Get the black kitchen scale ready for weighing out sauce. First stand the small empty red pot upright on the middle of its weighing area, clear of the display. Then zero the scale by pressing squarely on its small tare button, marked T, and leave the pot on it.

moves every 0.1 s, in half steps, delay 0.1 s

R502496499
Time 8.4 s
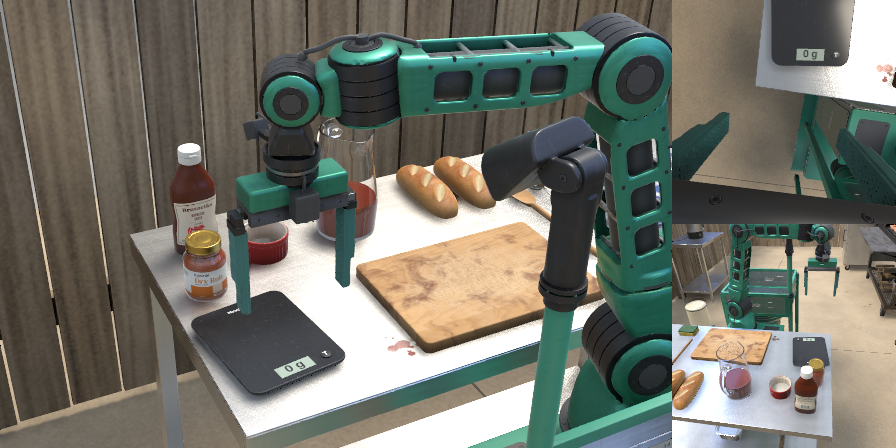C531 R489677503500600499589500545128e590605521

R499500514500498500500
R498504541500494500500
R498508569500492500500
R497508591501490502500
R496510602503488500500
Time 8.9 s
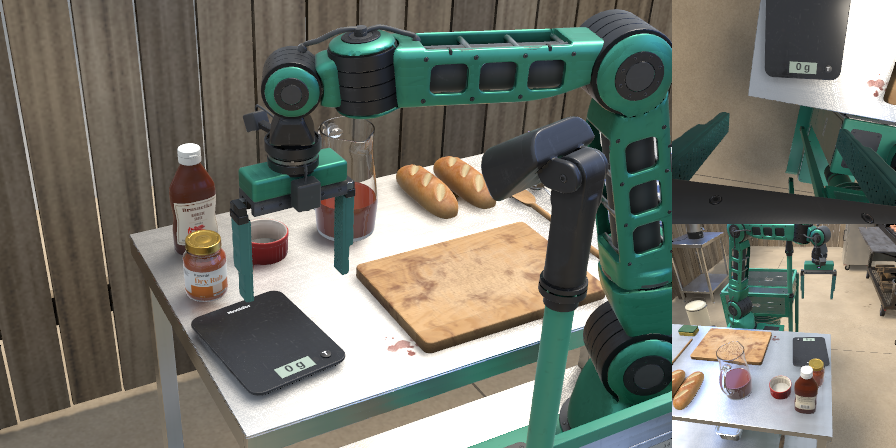C531 R489678514500600499587501549128e591604524

R496512608502486499500
R498512603502486499500
R499512608500486500500
R498512603501486502500
R497512609501488502500
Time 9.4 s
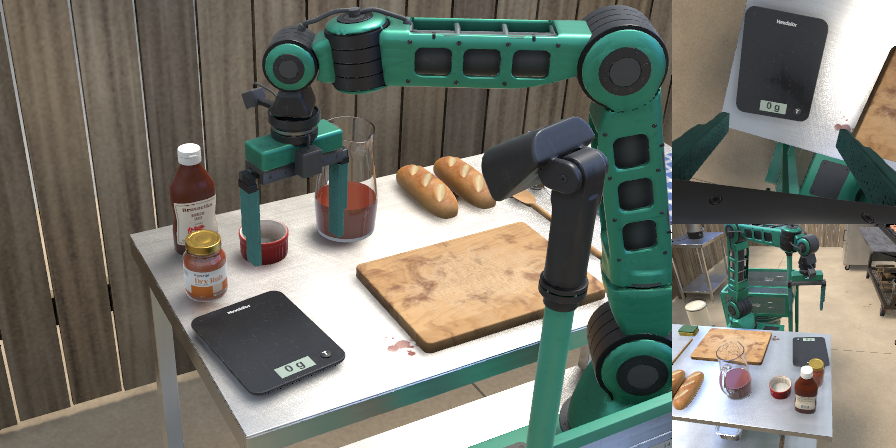C531 R488682545500600499580501560128e591605529

R498512603503488500500
R496512605502488499500
R493514602502486499500
R492516606500486500500
R489516605501486502500
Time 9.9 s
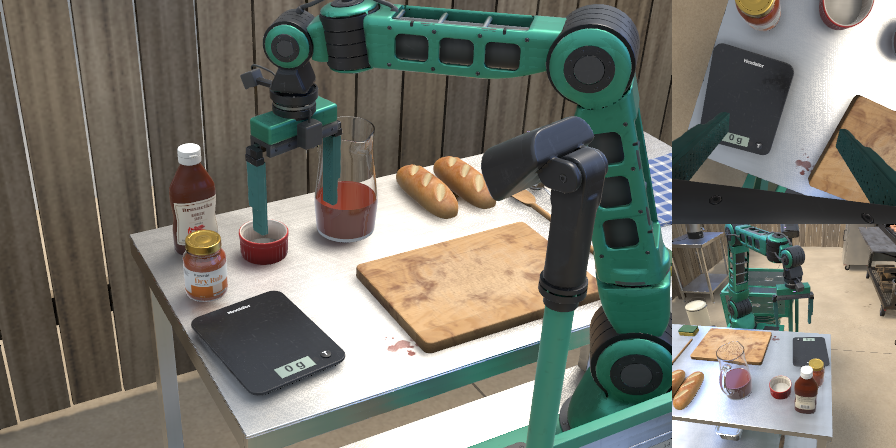C531 R486686570500600499573500569128e585606533

R486518605501488502500
R478522602503488500500
R474526600503488500500
R466530593501488502500
R458536590500490500500
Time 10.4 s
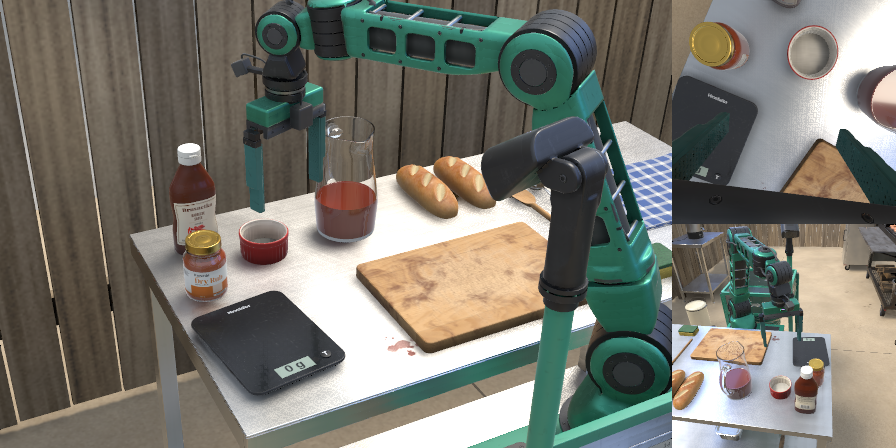C531 R480692599500600500564500577128e571613547

R453548584500492500500
R455560571
R465566552
R476572533
R487564516
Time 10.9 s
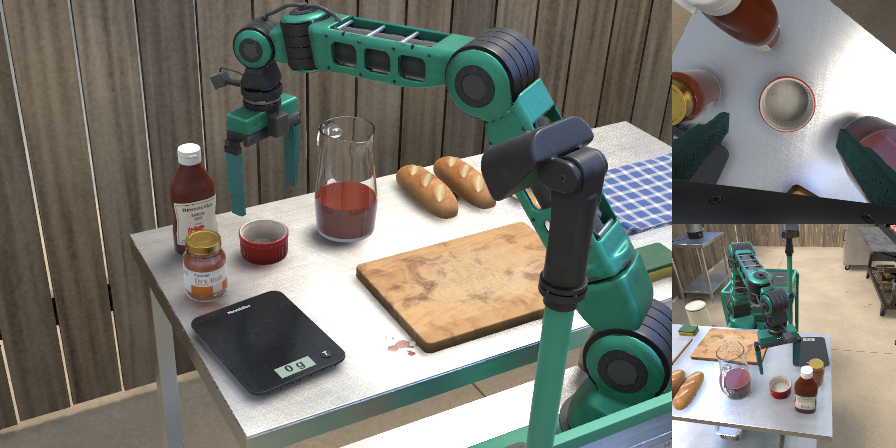C531 R470708616500600499561500579128e557624560

R494550505
R500530500
R502514499
hold
hold
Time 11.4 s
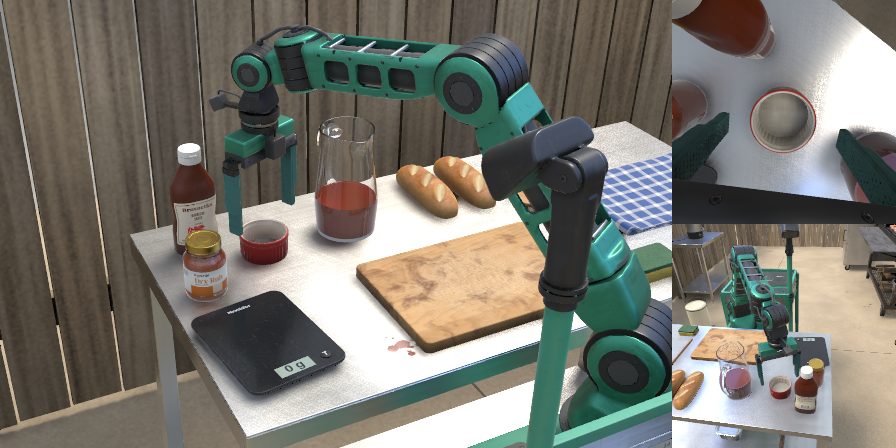C531 R469716618500600500561500579128e554625560

hold
hold
R502496496
R503496495
R502496493
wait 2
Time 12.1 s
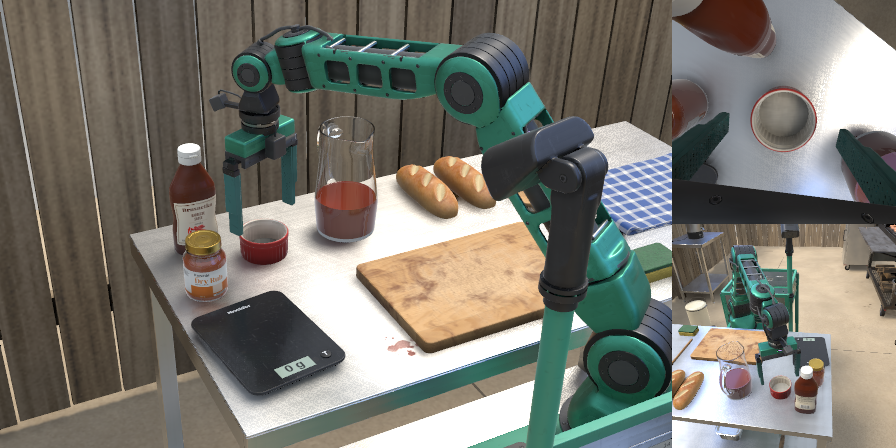C531 R469715617500600500561500579128e555625560

hold
R503522497
R503548497
R500562497503500500500
R500556497e462532514
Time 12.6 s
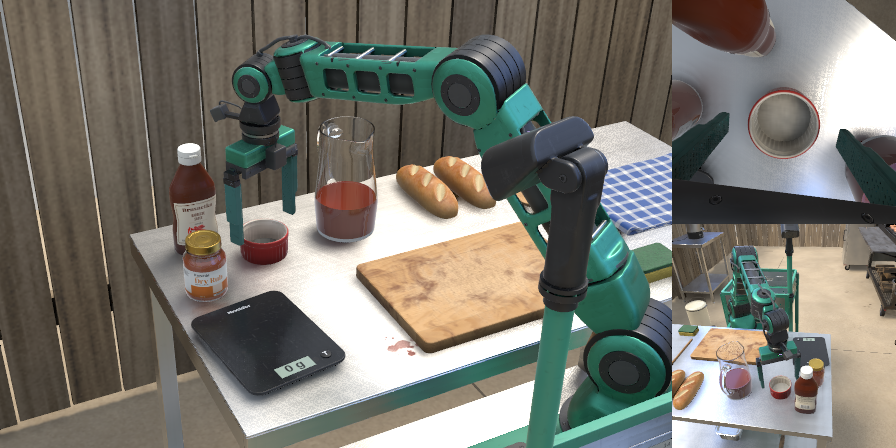C531 R469724617500600500561500579128e553626559

R500544497
R502532499
R502514496
hold
hold
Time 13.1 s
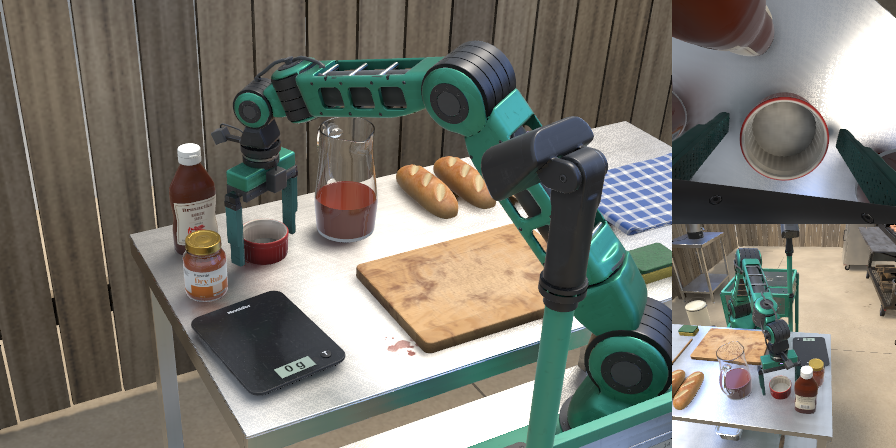C531 R469731617500600501561500579128e550627558

hold
R502498499
hold
hold
R500498500
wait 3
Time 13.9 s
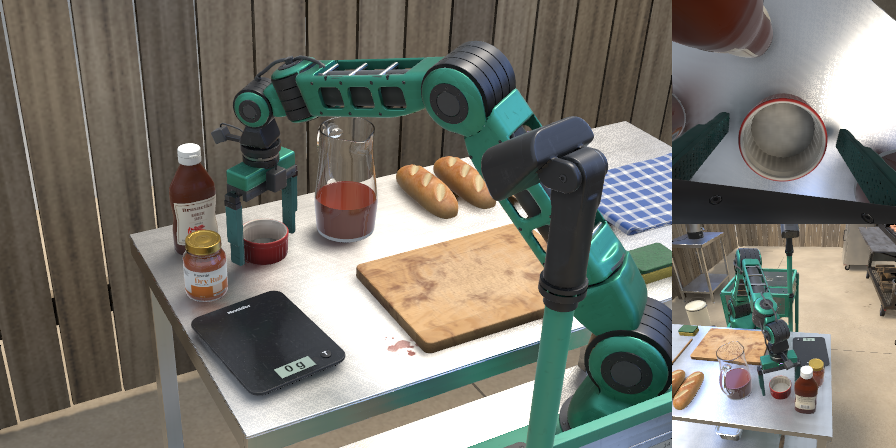C531 R469731617500600501561500579128e550627558

R502498496500500500460
R502498496500500500460
R502498499500500500460
R502498499
R500498497500500500465
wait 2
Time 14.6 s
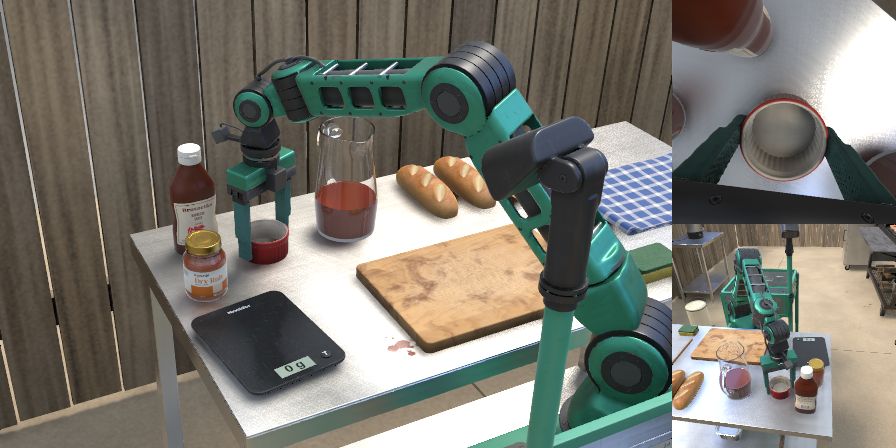C531 R469731617500600500561500579089e550627558

hold
R503496497
R503480497
R503460495
R507438481
R516428463
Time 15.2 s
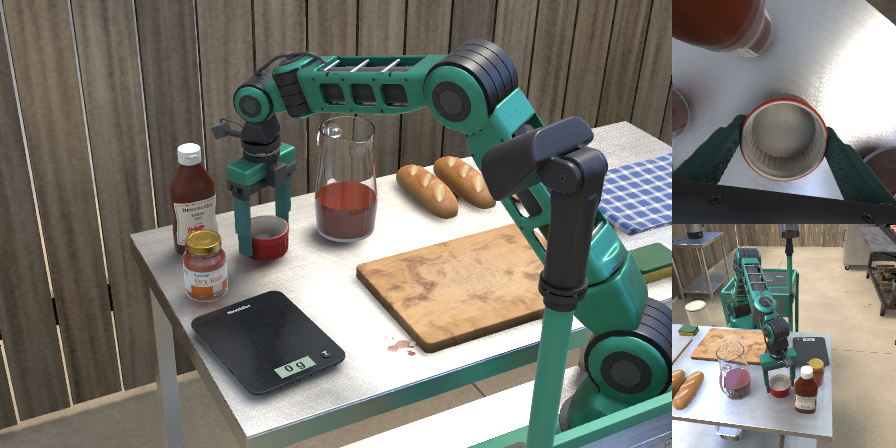C531 R469727617500600500561500579089e551626558

R527434436
R538454414
R539470400
R538478396
R527486392499502498500
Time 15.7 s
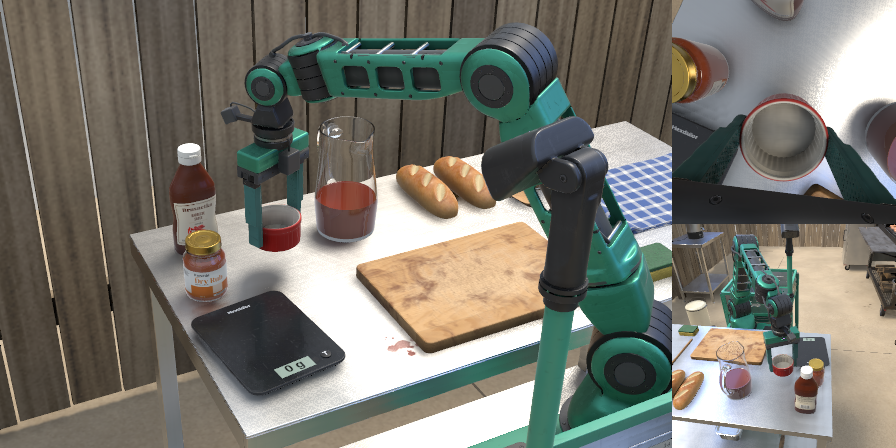C531 R477714598499600501561500579089e566614543

R517492389
R499498389
R488502388
R476508390
R473516395
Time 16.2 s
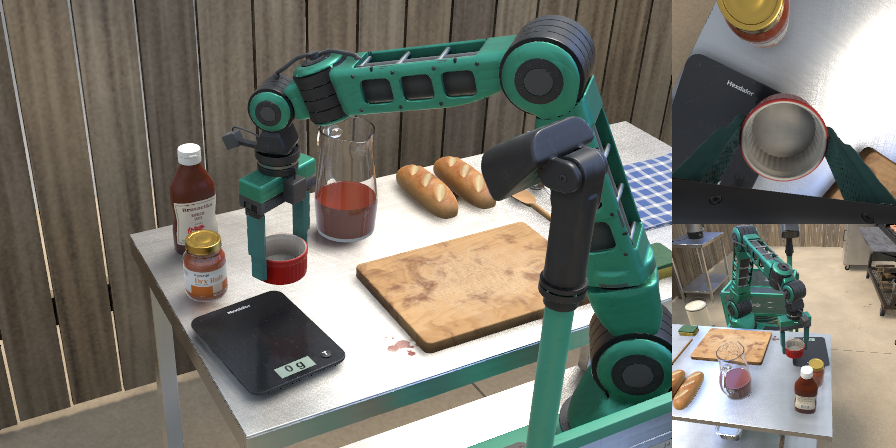C531 R478713570500600500562500579089e572610534

R474526410499502498500
R479532431
R487536456498500501500e462516498
R496530480e468514503
R501518492
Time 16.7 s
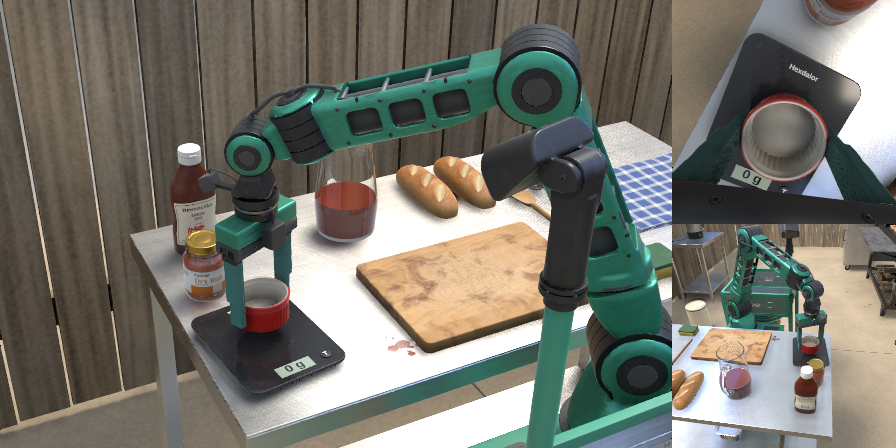C531 R473721552500600500562500578089e567612530

R500506497
hold
hold
hold
R502502499
R500506500
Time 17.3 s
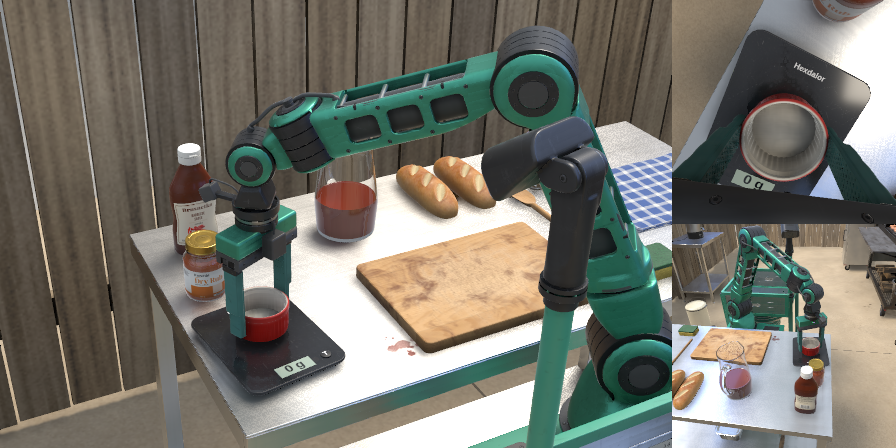C531 R473723552500600499562500578089e567612530

R500508500502502499500
R502508499
R500508497
R502506499501500502500
hold
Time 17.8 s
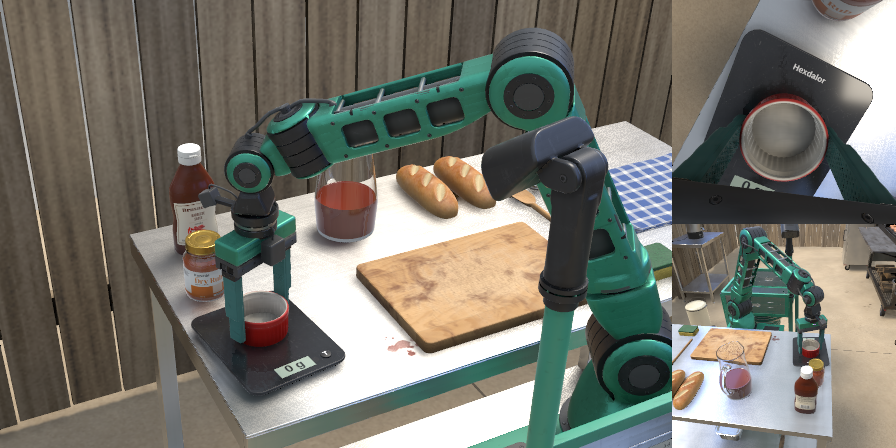C531 R472726552500600500563500578089e566613530

hold
hold
R500500497500500500523
hold
hold
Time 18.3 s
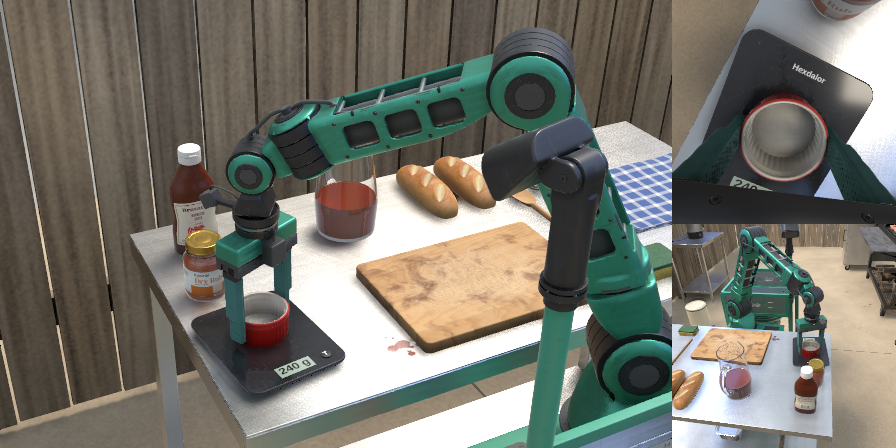C531 R473726552500600500563500578089e566613530

hold
hold
hold
R503486495
R506466492
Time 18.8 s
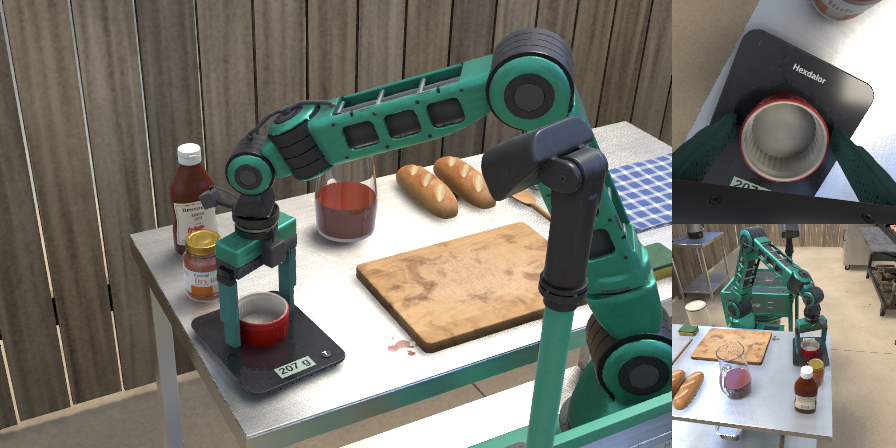C531 R473726552500600500563500578112e566613530

R516446484
R528434477
R528442477
R517468486
hold
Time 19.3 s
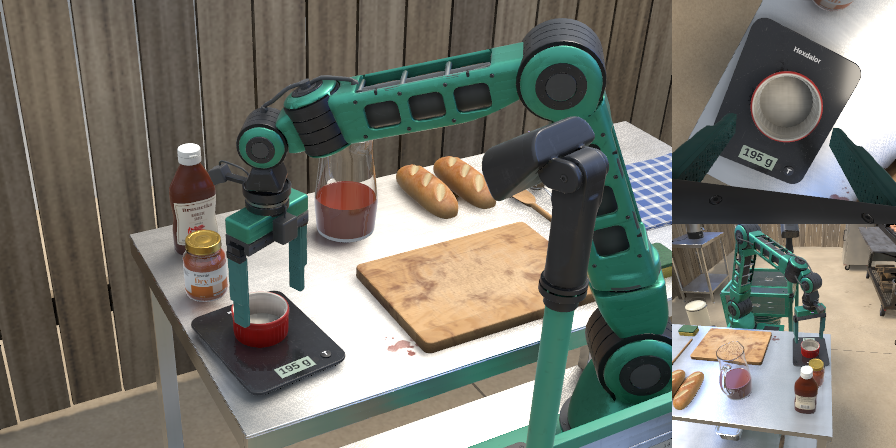C531 R478713548500600500563500578112e575609529

hold
hold
R519498489500500500460
R542496478500500500460
R561496467500498500460
R570502462
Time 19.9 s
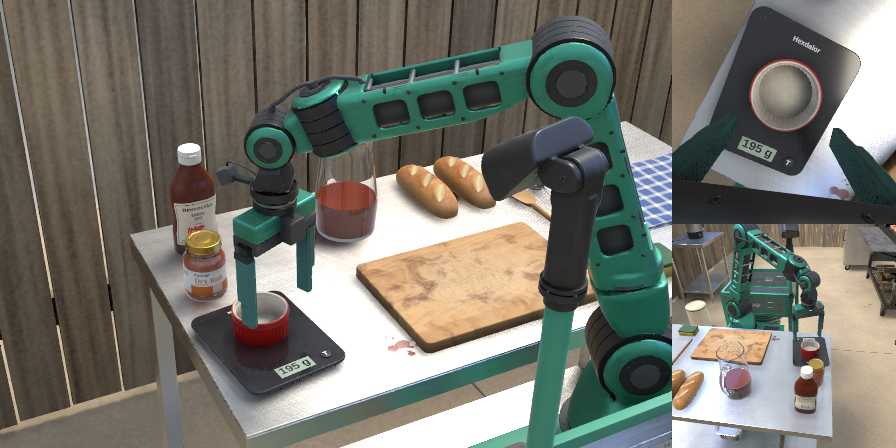C531 R483713546500600500563500578112e582607528

R573516463500500500460
R567532465500500500460
R545546476499500498460
R525550487499500498460
R511546494500500500460
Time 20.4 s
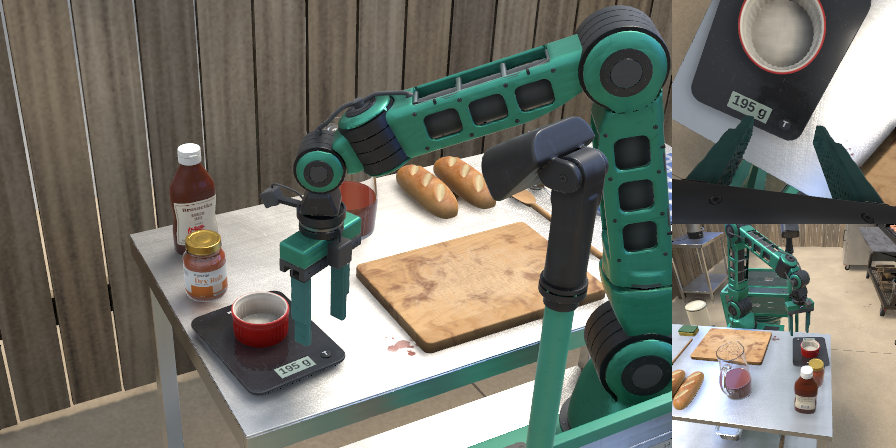C531 R498721538500600500562500578055e591605527

R505530496500500500461
R500516497
hold
hold
hold
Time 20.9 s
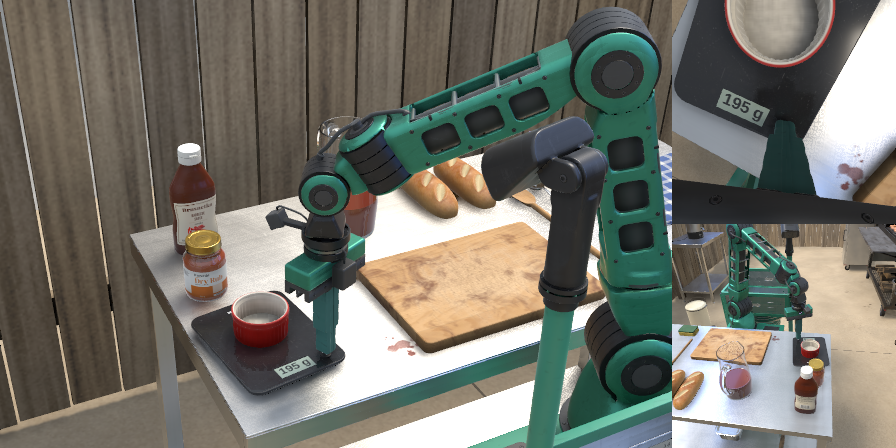C531 R499727538500600500562500578000e589605527

R502504499
R502512499503500500500
R502514499
R500510497
R500508497
R500502497
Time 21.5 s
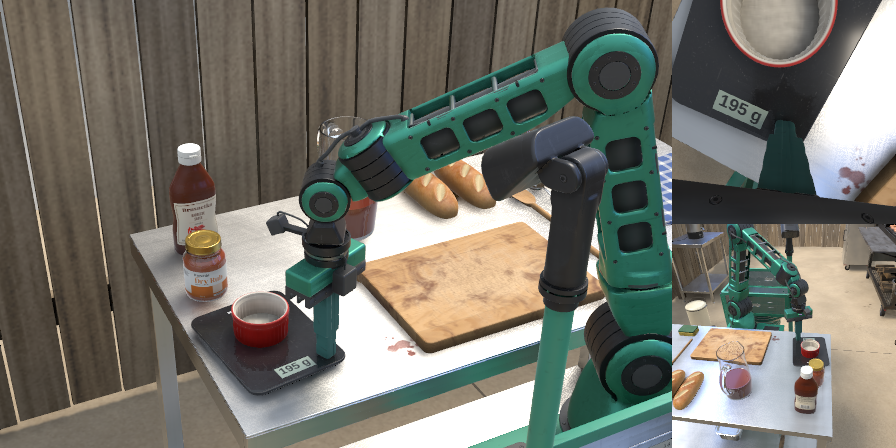C531 R499729538500600501562500578000e588605527

R500480497
R500460497
R502464496
hold
R500496497
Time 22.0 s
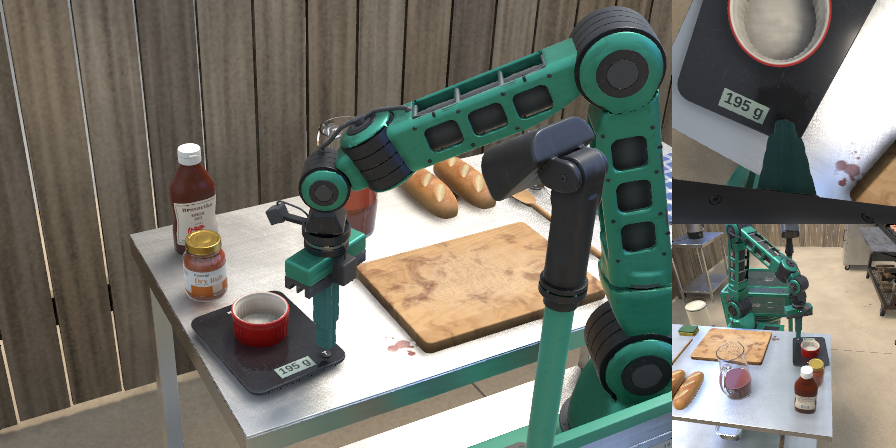C531 R499724538500600501562500578000e591605527

hold
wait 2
R502468499500502500540
R503436497500502500540
R509414492500500500540
R515412487499500498540
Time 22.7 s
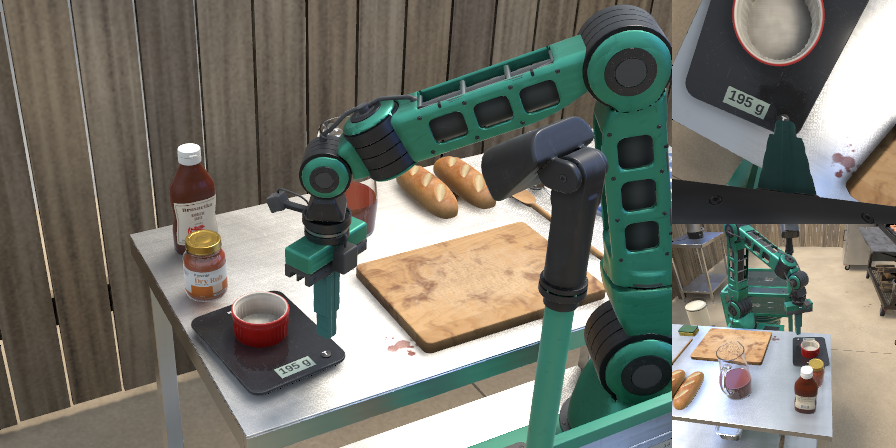C531 R499717538500600501563500578000e594604527

R523420486499500498540
R525434487500500500540
R523448486500500500540
R518462487500500500540
R511478491499500498527
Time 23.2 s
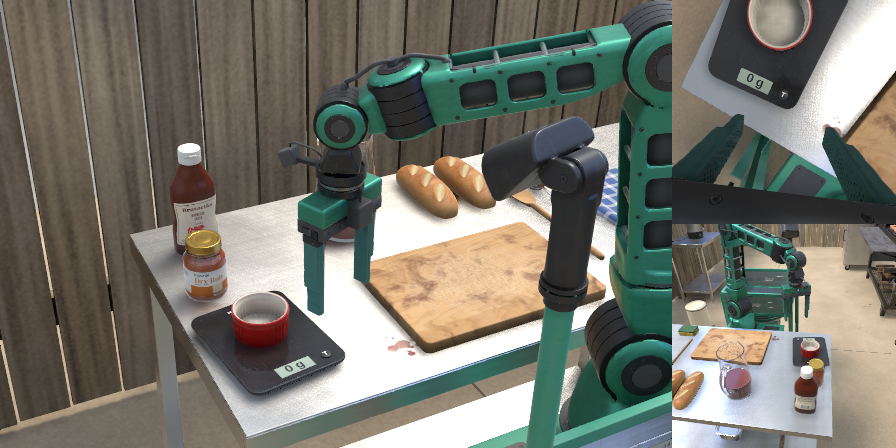C531 R504698535500600500563500578116e606602527

hold
hold
hold
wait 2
R502500496
hold
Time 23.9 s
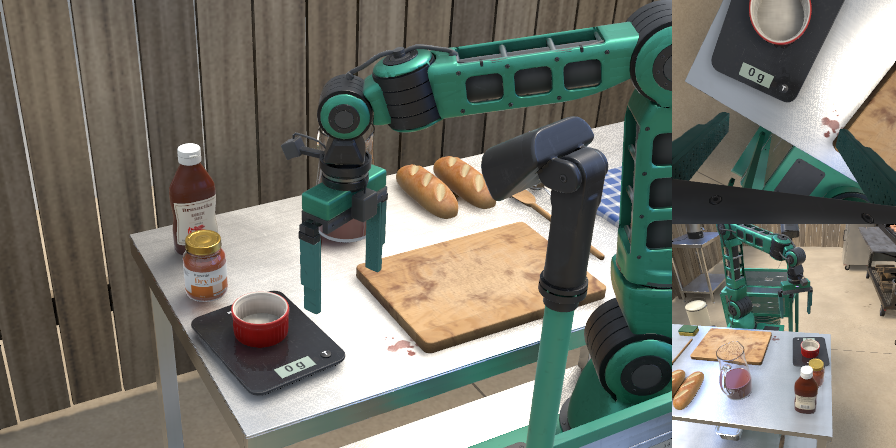C531 R505696535500600499563500578128e606602527

hold
R500498497
hold
hold
hold
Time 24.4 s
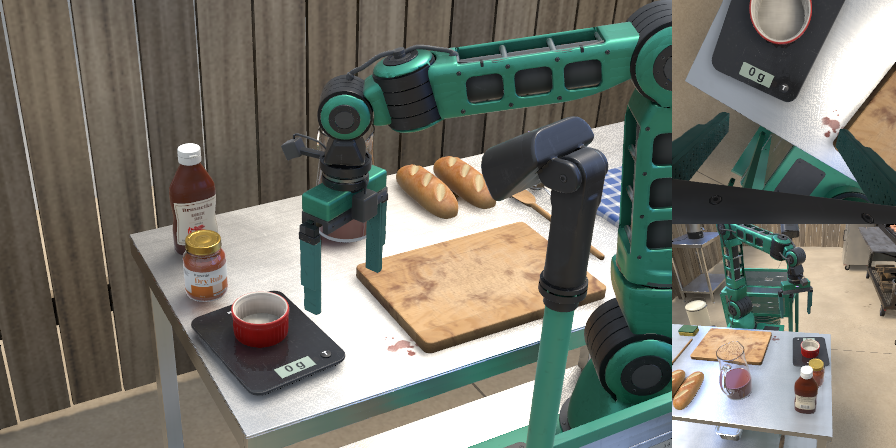C531 R505696534500600499563500578128e606602527

hold
hold
hold
hold
hold
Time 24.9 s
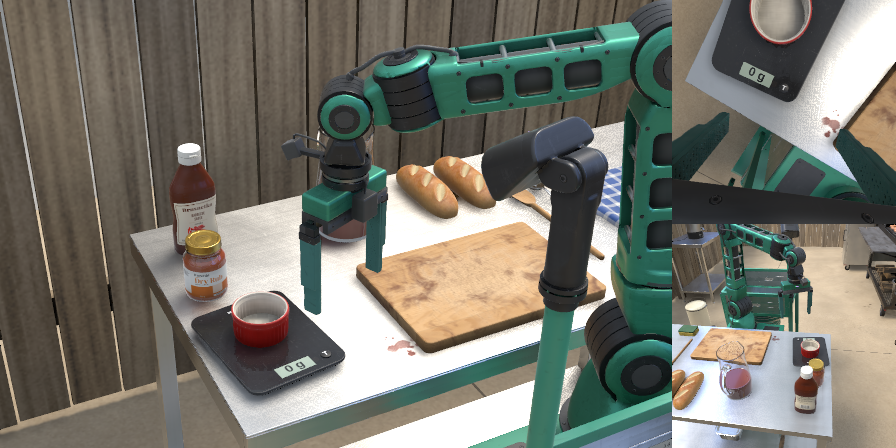C531 R505696534500600499563500578128e606602527

done
